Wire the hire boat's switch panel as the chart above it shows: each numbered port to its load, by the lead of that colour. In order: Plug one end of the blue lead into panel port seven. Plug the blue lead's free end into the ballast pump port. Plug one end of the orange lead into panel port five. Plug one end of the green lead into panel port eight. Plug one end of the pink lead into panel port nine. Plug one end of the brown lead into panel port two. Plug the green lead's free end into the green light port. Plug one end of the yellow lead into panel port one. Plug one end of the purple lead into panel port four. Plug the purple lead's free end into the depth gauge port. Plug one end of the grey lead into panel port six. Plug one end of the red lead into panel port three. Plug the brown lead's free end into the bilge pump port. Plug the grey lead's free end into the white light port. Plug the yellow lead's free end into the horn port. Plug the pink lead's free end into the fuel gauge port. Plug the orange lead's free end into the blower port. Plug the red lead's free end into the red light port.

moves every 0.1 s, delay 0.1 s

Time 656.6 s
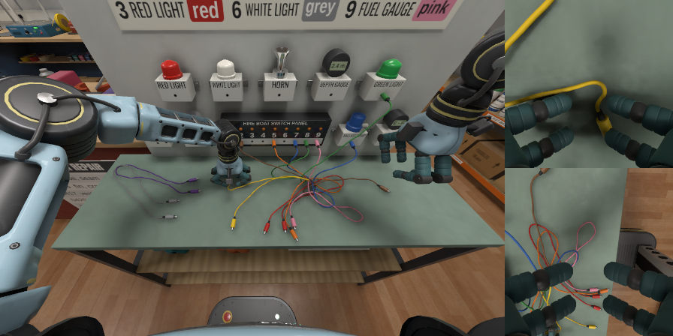C548 R580570314500600499505499400026t519479609i519521609m481521609r481480609e624539257 L482624346499600501400499492029t519522609i519478609m481478609r481523607e431532302 E500548

hold
L499507499r500508509
L499507498
hold
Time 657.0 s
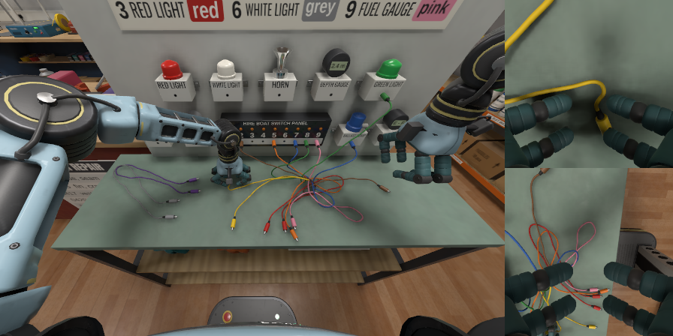C548 R580570314500600499505499400026t519479609i519521609m481521609r481480609e624538257 L482624346499600502400499492029t519522609i519478609m481478609r481522608e431532302 E500548

L499507497
Lr500510509
hold
L499507497
Lr500510509
hold
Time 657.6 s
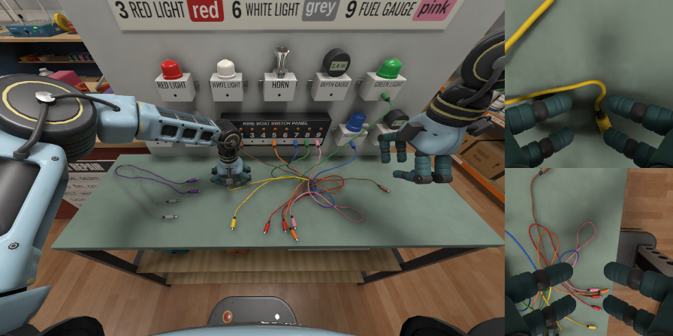C548 R580570314500600499505499400026t519479609i519521609m481521609r481480609e624539257 L482624346499600502400499492029t519522609i519478609m481478609r481522609e431532302 E500548

hold
L499504497
L498502497498497498500
L496500496498488498500
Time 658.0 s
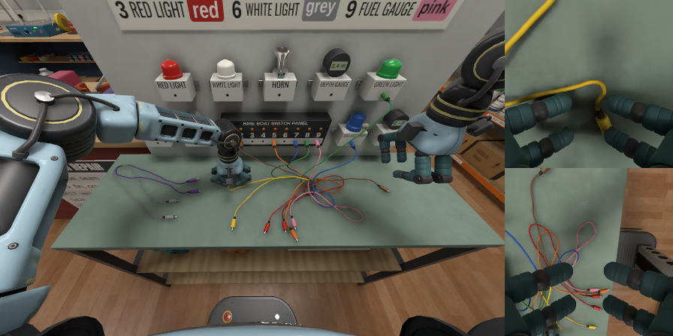C548 R580570314500600499505499400026t519479609i519521609m481521609r481480609e624539257 L482624346499600502400499492029t519522609i519478609m481478609r481524610e431532302 E500548

L495499496498479499500
L494498497498474499500r500497498
L494497497499474500500r500492494
L495498497500482500500r500492493
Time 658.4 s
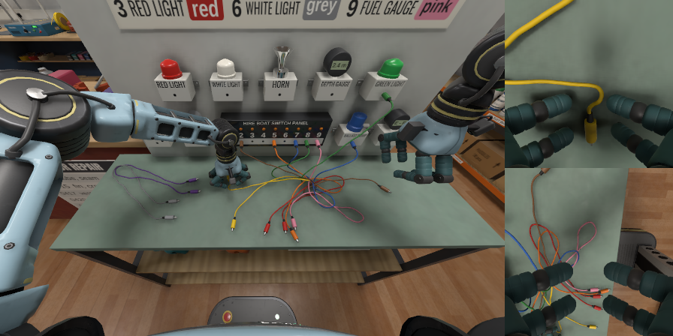C548 R580570313500600499505499400026t519479609i519521609m481521609r481480609e624538256 L481623344500600500405499469029t519522609i519478609m481478609r481529615e430530300 E500548

hold
Lr500497497
hold
hold
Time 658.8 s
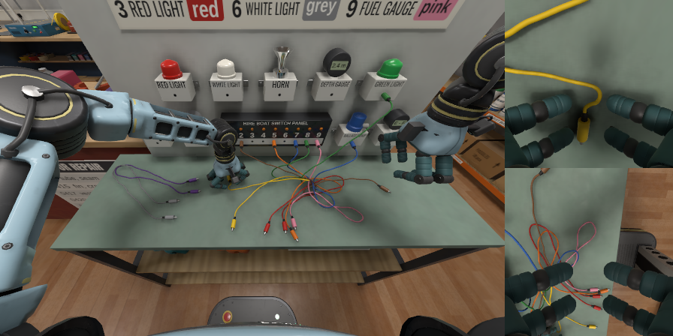C548 R580570313500600499505499400026t519479609i519521609m481521609r481480609e625538256 L480623344499600500409499458029t519522609i519478609m481478609r481523610e430530300 E500548

hold
L499500499500502500500
L500500499500505500500
L500501500500509500500
L501501500500512499500
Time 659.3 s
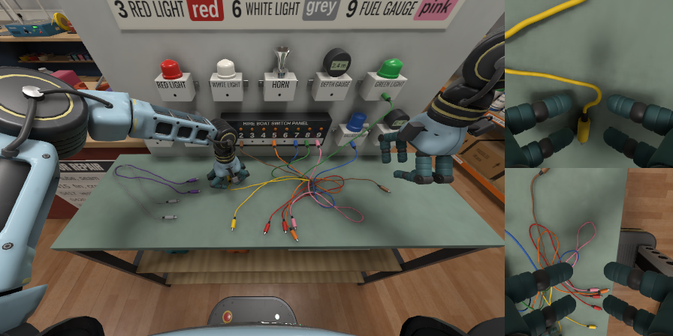C548 R580570313500600499505499400026t519479609i519521609m481521609r481480609e625539256 L480623344499600499408499460029t519522609i519478609m481478609r481522609e430530300 E500548

L500501500500511499500
L500501500500509499500
hold
hold
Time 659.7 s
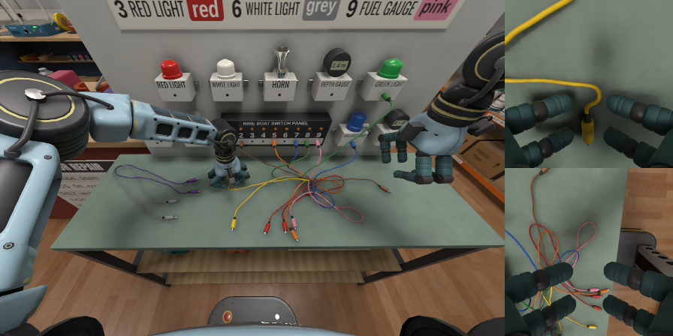C548 R580570313500600499505499400026t519479609i519521609m481521609r481480609e625539256 L480624344500600499404500472029t519522609i519478609m481478609r481522609e430531301 E500548

hold
hold
L499504499t500495500i500505500m500505500r500495500
L500508499501500500500
L500510499t500495500i500505500m500505500r500495500
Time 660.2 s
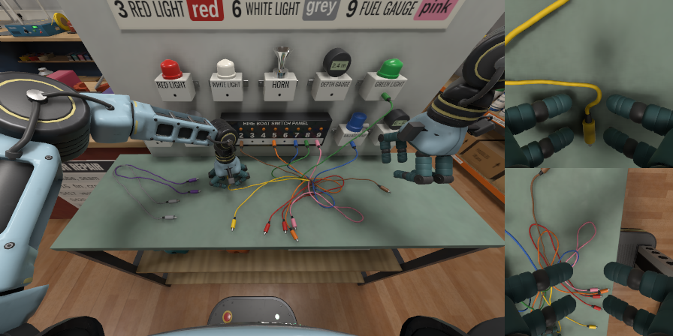C548 R580570313500600499505499400026t519479609i519521609m481521609r481480609e625539256 L480624344500600499403500474029t519522609i519478609m481478609r481522609e430531301 E500548

L500509499501501500500t500495500i500505500m500505500r500495500
L499506499t500495500i500505500m500505500r500495500
Lt500495500i500505500m500505500r500495500
Lt500496501i500504501m500505501r500495501
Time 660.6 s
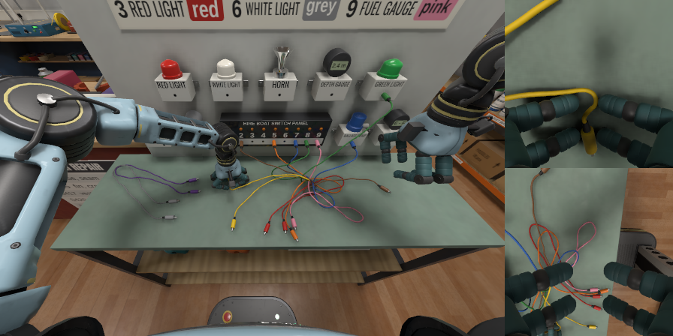C548 R580570313500600499505499400026t519479609i519521609m481521609r481480609e625539256 L481627345500600500403500475014t519515609i519485609m481485609r481515609e430533301 E500548

Lt500496501i500504501m500499501r500500501
Lt500495500i500504500
Lt500495500i500505500
Lt500495500i500505500r500501500
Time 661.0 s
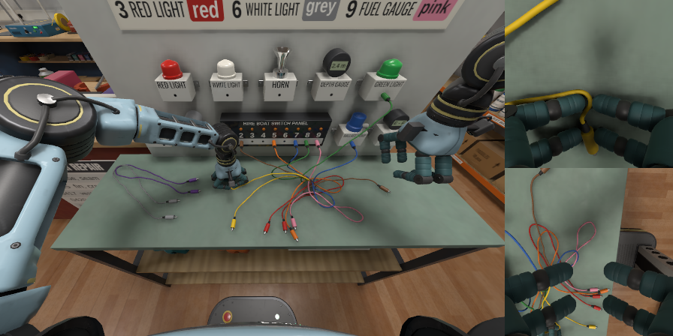C548 R580570314500600499505499400026t519479609i519521609m481521609r481480609e624539256 L481627345500600501403500475004t519510609i519490609m481486609r481513609e430533302 E500548

Lt500495500
Lt500499499i500502499m500502499r500498499
Lt500496496i500507495m500508495r500492495
L499503499t500493494i500512491m500513492r500487492
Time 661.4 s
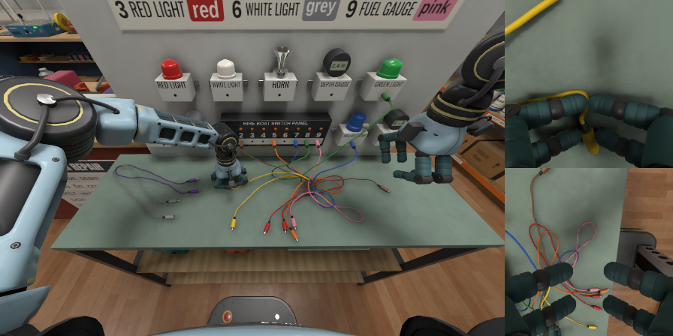C548 R580570314500600499505499400026t519479609i519521609m481521609r481480609e624539256 L481627345500600500403500475000t519507609i519491609m481485609r481513609e430533302 E500548

Lt500492493i500513490m500513491r500487491
Lt500492494i500512491m500512492
Lt500493495i500511492r500489492
hold
hold
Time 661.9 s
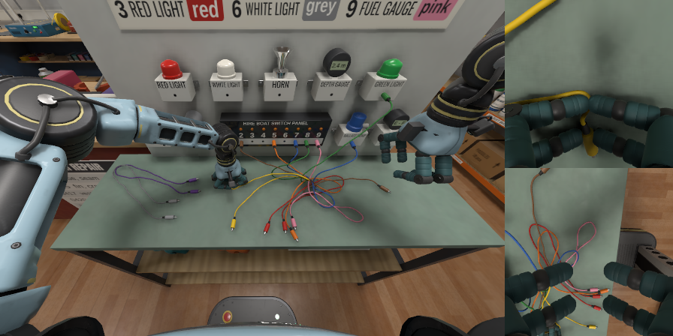C548 R580570313500600499505499400026t519479609i519521609m481521609r481480609e624538256 L481627345500600500403500475000t519506608i519493608m481488608r481511608e430533302 E500548

hold
L498497499500501500500
L498491499500503500500
L498480500500506500500
L499469501501510500500
L500460503501515500500
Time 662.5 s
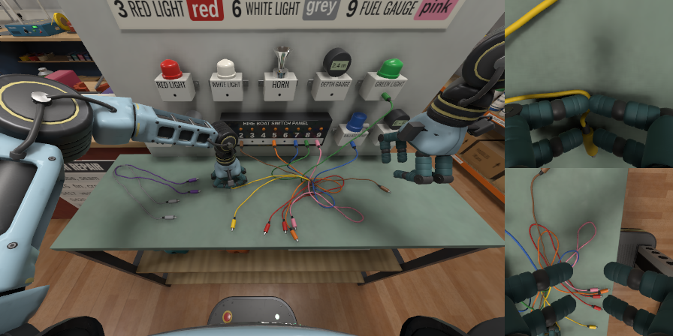C548 R580570313500600499505499400026t519479609i519521609m481521609r481480609e625538256 L480625344500600500403500478000t519507608i519493608m481488608r481511608e430531301 E500548

L500455506501520500500
L500453510501522501500
L500454512502523501500
L500462514501519500500
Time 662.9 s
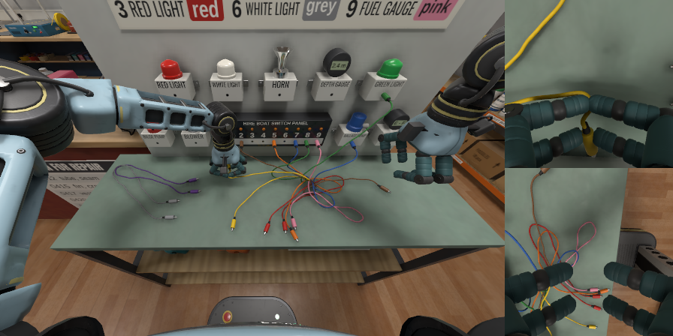C548 R580570313500600499505499400026t519479609i519521609m481521609r481480609e625539256 L480610347500600502400500498000t519506608i519494608m481488608r481511608e427526299 E500548

L500470515501515500500
L500481514500509500500
L499490511500505500500
hold
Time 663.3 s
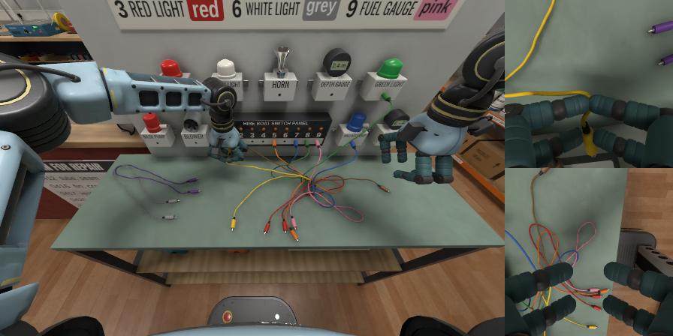C548 R580570313500600499505499400026t519479609i519521609m481521609r481480609e625539256 L481599352500600503402500518000t519506608i519494608m481488608r481511608e428524298 E500548

L499498502
hold
hold
hold
